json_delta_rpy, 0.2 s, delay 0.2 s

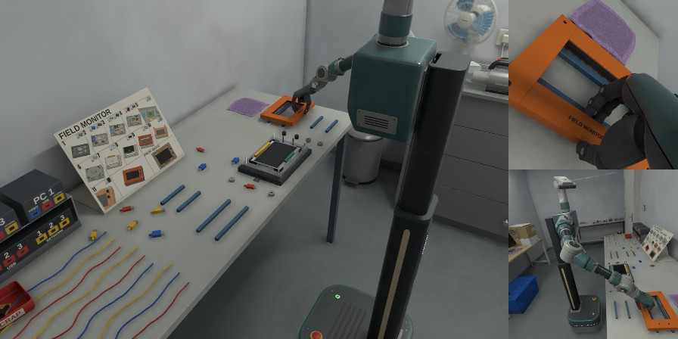R 531 -537 834, 0 0 -100, 100 0 0, 26, tips 15 26 124, 24 67 125, 6 67 125, -10 40 61, -21 40 56. Base. Camera -196 1072 1715, 43 -70 -57, -86 -51 -2

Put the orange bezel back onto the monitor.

{"arm": {"position": {"x": 0.6, "y": -0.8, "z": 18.2}, "grip": 0.12, "ring": {"ring_x": 0.1, "ring_y": 0.9, "ring_z": -1.7}, "little": {"little_x": -0.2, "little_y": 1.1, "little_z": -2.0}}}
